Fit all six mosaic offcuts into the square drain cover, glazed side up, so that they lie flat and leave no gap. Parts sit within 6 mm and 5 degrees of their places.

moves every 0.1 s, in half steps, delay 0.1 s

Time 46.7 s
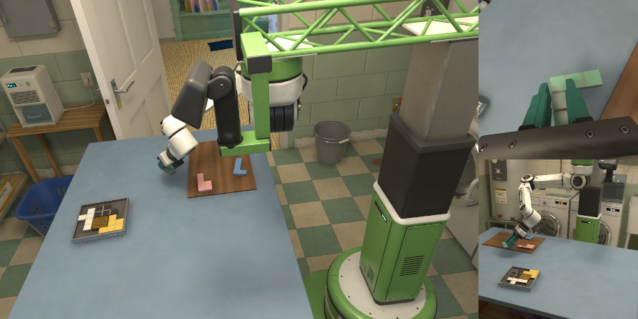C536 R409693516446570546564500577025e501613534

R417496398500462500500e407502480
R418498397500462500500e409504475
R418500396500460500500e409506469
R418500397501460502500e410498466
R418500397498460501500
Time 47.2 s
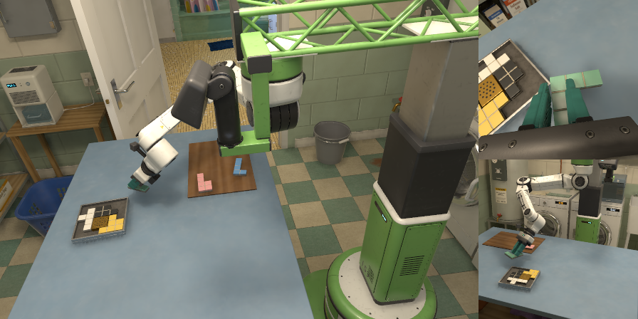C536 R386693489433570524533499594025e478613528

R418502397498460501500
R418504397500462500500e411500448
R421508399500462500500e407494439
R422510400500462500500e413490437
R427514409498464501500e420494433
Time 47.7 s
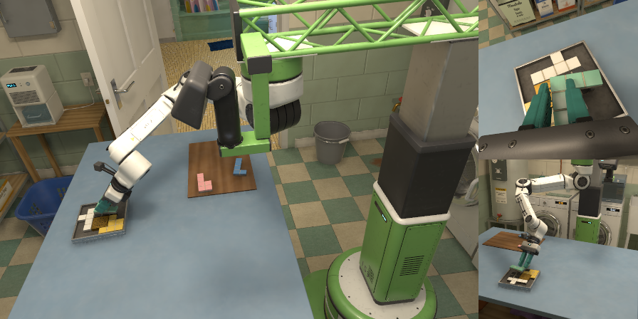C536 R366695464429571502502500600025e461612518

R439516421499470503500e433498437
R460520450501480502500
R480524474500488500500
R494516492
hold
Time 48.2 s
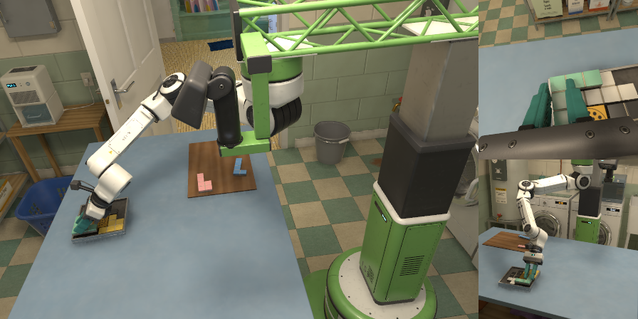C536 R354701449430570487481500598025e446612504

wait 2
R503500501
hold
R503502501
R503504501501502502500
R503508501
R504510500
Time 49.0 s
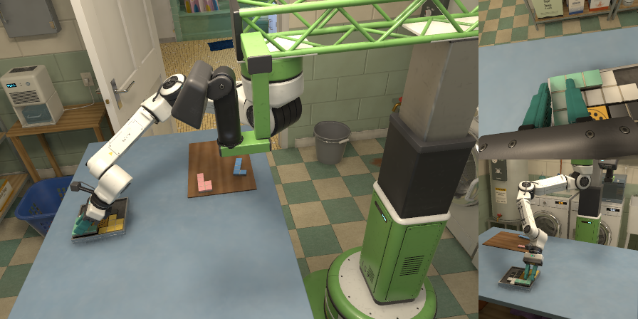C536 R354701449430570487482500598025e446613504

R503510501
R502508499
R502504499
hold
hold
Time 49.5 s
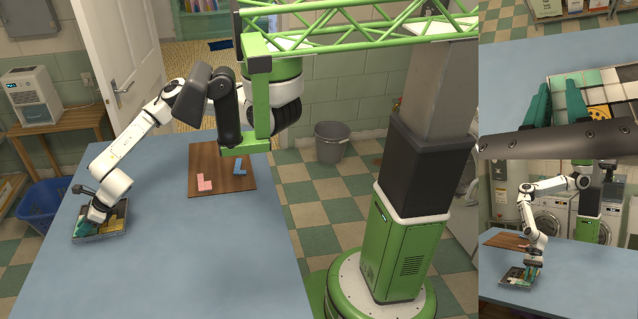C536 R354704449430570488482500598025e446615504

hold
hold
R504498500
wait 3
R504498498500500500510
R504498498500500500507
hold
hold
R503498501
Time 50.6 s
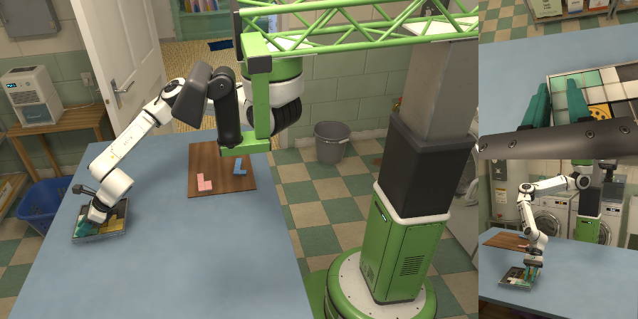C536 R354704449430570488482500598034e447615504

hold
hold
hold
R509480505
R520462516500500500506
R543456541501504497500e525460533
